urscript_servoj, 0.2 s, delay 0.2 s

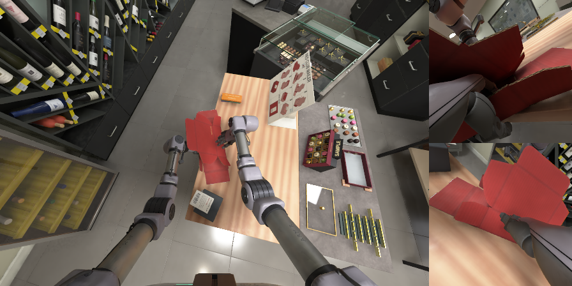R joints 35 -13 54 8 -85 -77, 565 -121 939, -2 -31 -95, 10 94 -31, 31, tips 55 104 74, 30 143 97, 5 156 99, -20 144 98, -44 122 85. L joints 23 -4 60 50 -71 -84, 536 67 888, 9 -28 -96, -27 92 -29, 41, tips 15 -19 124, 23 -75 125, 5 -75 125, -13 -74 122, -34 -75 110. Torso joints 639. Base. Head 0 66. Camera 220 0 1729, 41 0 -91, 0 -100 0
servoj([0.6194, -0.2230, 0.9401, 0.1373, -1.4871, -1.3503]) # right
rq_move(174) # right
set_thumb([0.055, 0.104, 0.074]) # right
set_index([0.030, 0.143, 0.097]) # right
set_middle([0.005, 0.156, 0.099]) # right
set_ring([-0.020, 0.144, 0.098]) # right
set_little([-0.044, 0.122, 0.085]) # right
servoj([0.4066, -0.0731, 1.0523, 0.8747, -1.2360, -1.4735]) # left
rq_move(147) # left
set_thumb([0.015, -0.019, 0.124]) # left
set_index([0.023, -0.075, 0.125]) # left
set_middle([0.005, -0.075, 0.125]) # left
set_ring([-0.013, -0.074, 0.122]) # left
set_little([-0.034, -0.075, 0.110]) # left
set_torso([0.639])
set_base([0.000, 0.000, 0.0000])
set_head([0.0006, 1.1527])

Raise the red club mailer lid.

servoj([0.6183, -0.2458, 0.9062, 0.0364, -1.4747, -1.2975]) # right
rq_move(215) # right
set_index([0.030, 0.143, 0.096]) # right
set_middle([0.005, 0.141, 0.114]) # right
set_little([-0.044, 0.122, 0.086]) # right
servoj([0.4076, -0.0835, 1.0381, 0.8482, -1.2363, -1.4710]) # left
rq_move(137) # left
set_thumb([0.015, -0.018, 0.124]) # left
set_index([0.023, -0.074, 0.126]) # left
set_middle([0.005, -0.082, 0.129]) # left
set_little([-0.034, -0.074, 0.110]) # left
set_torso([0.638])
set_base([0.000, 0.000, 0.0001])
set_head([-0.0006, 1.1528])
